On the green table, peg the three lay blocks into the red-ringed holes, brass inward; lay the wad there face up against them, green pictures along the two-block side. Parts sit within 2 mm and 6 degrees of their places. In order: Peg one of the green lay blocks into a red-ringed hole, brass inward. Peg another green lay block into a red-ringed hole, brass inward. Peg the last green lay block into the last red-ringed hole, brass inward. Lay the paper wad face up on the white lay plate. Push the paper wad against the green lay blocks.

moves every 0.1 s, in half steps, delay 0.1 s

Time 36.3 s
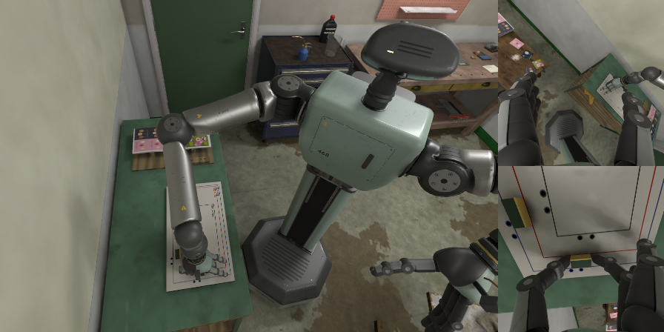C551 R482741329502600500598498518036t500473644i523588641m500526646r477586642e462637393 L589631285438573471429465561126t500576645i523426647m500426647r477426647e707584327

R501460501t500491501i500511492m500508500r500510493
R501434501t500488501m500511500r500507495
R501414501t500487500i500508493m500512500r500508494e494444505 Le497498497
R500402500499500499500t500487500i500506495m500512500r500506495e498418504
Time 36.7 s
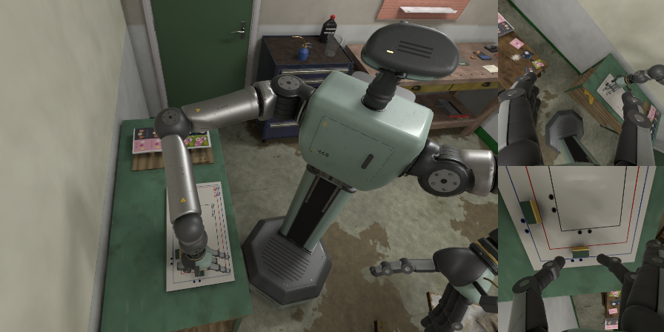C551 R482728329502600500598498518057t500462645i523598633m500536646r477595635e460630395 L589631285438573471429465561126t500576645i523426647m500426647r477426647e707585327

R501404501t500487500m500512500r500506495e503408503
R503426503t500487500m500512500r500504496e507426499
R501448501t500487500i500501499m500512500e507454496
R500476503t500487500m500512500r500504497
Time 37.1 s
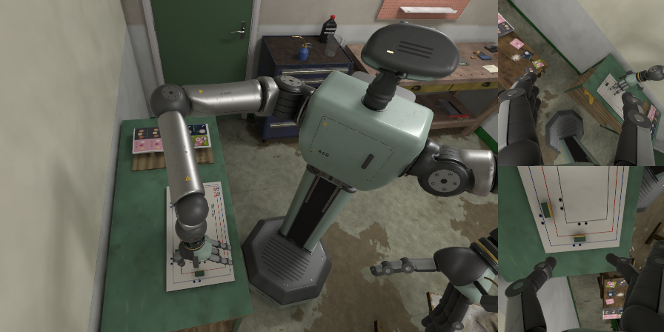C551 R482711329502600499598498518086t500447645i523602629m500551647r477599633e461614396 L589631286438573471429465561126t500576645i523426647m500426647r477426647e707585327

Rt500487500m500511500r500502498
Rt500487500m500511500r500504496
Rm500511500r500502498
R501498501t500491501m500511500
